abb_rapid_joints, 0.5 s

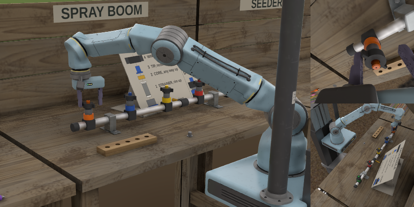R joints -47 56 -31 50 -4 95 14, 612 383 939, 0 -2 -100, -33 -94 2, 58. Torso joints 450. Base. Camera -744 1193 1375, 74 -62 -27, -64 -77 1
MoveAbsJ [-46.8,56.2,-31.3,50.4,-3.5,94.6,13.8], vmax, fine, tool0;
g_MoveTo 58.0;
Set_torso [450.2];
Set_base [0.0,0.0,0.0];

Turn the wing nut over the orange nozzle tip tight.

MoveAbsJ [-45.5,51.9,-31.0,59.6,-1.9,88.3,11.6], vmax, fine, tool0;
Set_base [0.0,-0.1,0.0];
